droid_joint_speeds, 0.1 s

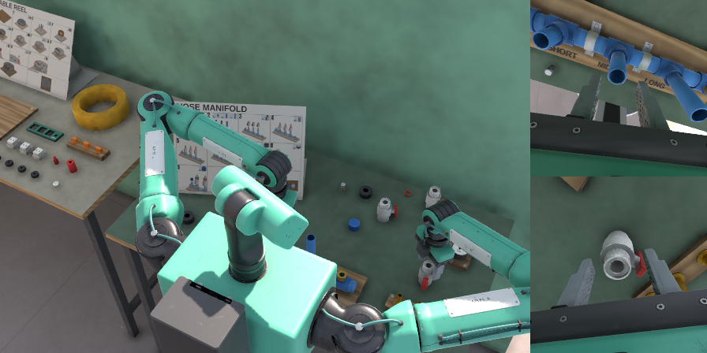R joints 109 58 -120 119 -88 73 -82, 494 -289 74, 1 0 -100, -64 -77 -1, 60. L joints 105 38 -92 136 -77 87 -73, 363 113 179, 0 1 -100, 17 -98 -1, 42. Torso joints 546. Base. Camera -550 -434 1443, 59 37 -71, 49 -87 -5

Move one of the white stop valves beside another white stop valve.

[-0.01, 0.01, 0.00, 0.00, -0.01, -0.01, -0.01, 0.82, 0.00, 0.00, 0.00, 0.00, 0.00, 0.00, 0.00, 0.62, 0.000, 0.000, 0.000, 0.00]
